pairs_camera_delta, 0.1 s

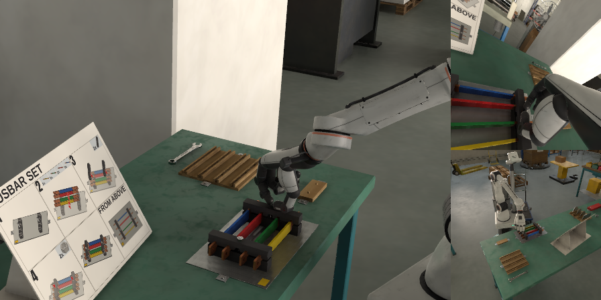R 119 139 1792, -8 89 45, -57 -42 71, 0, tips 24 51 154, 26 79 156, 9 62 105, -14 57 93, -30 55 84. Base. Camera 1772, 4 -91 -41

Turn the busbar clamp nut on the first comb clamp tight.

position x=+0 y=+1 z=-1 rotation rx=-0.1 ry=+3.2 rz=+1.4 thumb thumb_x=+1 thumb_y=+5 thumb_z=-2 index index_x=+1 index_y=-2 index_z=-1 middle middle_x=+0 middle_y=+0 middle_z=-5 ring ring_x=+0 ring_y=+0 ring_z=-3 little little_x=+1 little_y=+0 little_z=-3 | base forward=+0 left=+0 turn_left=+0.0
